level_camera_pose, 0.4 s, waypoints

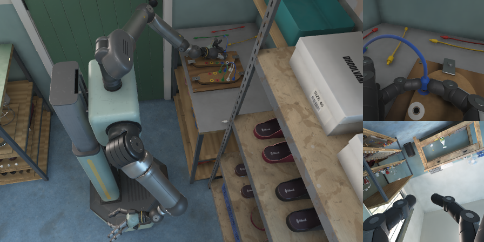R -297 1523 369, -99 7 -8, 5 -30 -95, 22, tips 0 -21 145, 23 103 129, 0 19 147, -23 103 129. L 324 1261 1324, 85 34 39, 42 0 -91, 6, tips 0 14 129, 23 -84 143, 0 -10 132, -23 -78 146. Base. Camera 2089, 4 84 54, 100 -4 0
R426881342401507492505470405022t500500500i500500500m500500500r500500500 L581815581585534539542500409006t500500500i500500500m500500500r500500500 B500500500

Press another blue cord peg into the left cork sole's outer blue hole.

L581817581585535539542500409000t500479484i500495497m500532470r500501500
